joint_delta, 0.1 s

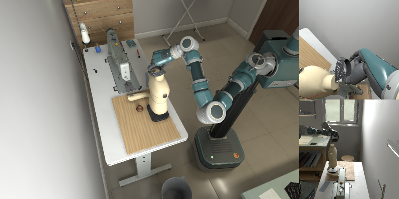R joints 72 45 73 125 -47 -95 -85, -14 -641 440, -37 -28 -89, 27 -95 18, 38, tips 13 8 124, 15 78 125, 6 45 63, -10 43 56, -22 42 51. Torso joints 757. Base. Camera 729 -730 1102, -63 5 -78, 7 100 1

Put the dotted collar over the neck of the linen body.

R490502537536497523490485t500512499i501489498m500500500r500499500l500500500 B500500500
